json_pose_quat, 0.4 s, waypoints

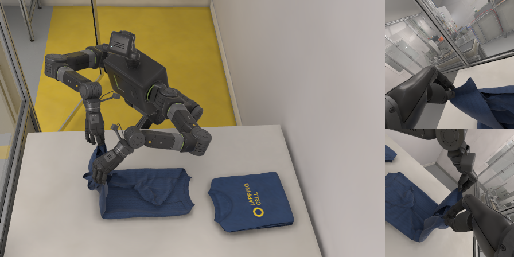R 463 217 1067, 7 9 -99, 60 79 11, 0, tips 15 43 124, 22 51 126, 7 50 126, -13 47 122, -28 49 109. L 591 344 1068, 35 -6 -93, -92 17 -36, 0, tips 14 -39 125, 21 -54 127, 1 -53 127, -13 -47 122, -28 -49 109. Base. Camera 1119 1140 2465, -53 -37 -76, -64 76 8
{"right": {"position": [0.463, 0.217, 1.067], "rotation": [0.018, 0.319, 0.946, 0.054], "gripper": 0.000, "thumb": [0.015, 0.043, 0.124], "index": [0.022, 0.051, 0.126], "middle": [0.007, 0.050, 0.126], "ring": [-0.013, 0.047, 0.122], "little": [-0.028, 0.049, 0.109]}, "left": {"position": [0.591, 0.344, 1.068], "rotation": [0.118, -0.631, 0.755, -0.139], "gripper": 0.000, "thumb": [0.014, -0.039, 0.125], "index": [0.021, -0.054, 0.127], "middle": [0.001, -0.053, 0.127], "ring": [-0.013, -0.047, 0.122], "little": [-0.028, -0.049, 0.109]}, "base": [0.000, 0.000, 0.000]}

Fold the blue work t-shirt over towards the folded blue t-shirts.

{"right": {"position": [0.437, 0.245, 1.085], "rotation": [0.021, 0.308, 0.949, 0.062], "thumb": [0.020, 0.076, 0.107], "index": [0.019, 0.030, 0.116], "middle": [0.005, 0.040, 0.120], "ring": [-0.013, 0.048, 0.122], "little": [-0.028, 0.050, 0.109]}, "left": {"position": [0.565, 0.371, 1.087], "rotation": [0.131, -0.619, 0.758, -0.155], "thumb": [0.019, -0.077, 0.106], "index": [0.019, -0.031, 0.116], "middle": [0.005, -0.041, 0.120], "little": [-0.028, -0.050, 0.109]}}
